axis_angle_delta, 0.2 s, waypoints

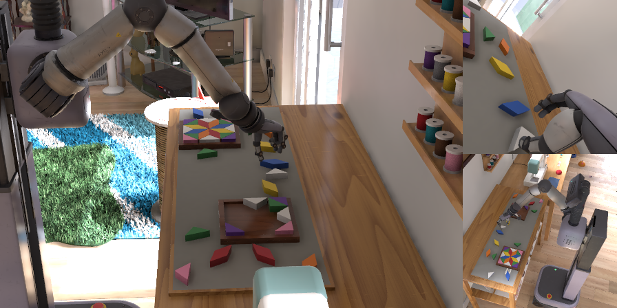R 569 -66 73, 11 7 -99, 80 58 13, 42, tips 13 12 105, 20 66 105, 5 66 105, -8 34 55. Base. Camera 407 -1634 839, 4 90 -44, 100 -5 -1

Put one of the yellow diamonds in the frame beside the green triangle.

position: 0.2 7.9 -0.5; rotation: -0.30 0.60 -0.74 6.1; gripper: 4.2; thumb: 0.0 0.0 0.0; index: 0.0 0.0 0.0; middle: 0.0 0.0 0.0; ring: 0.0 0.0 0.0
base: 0.0 0.0 0.0
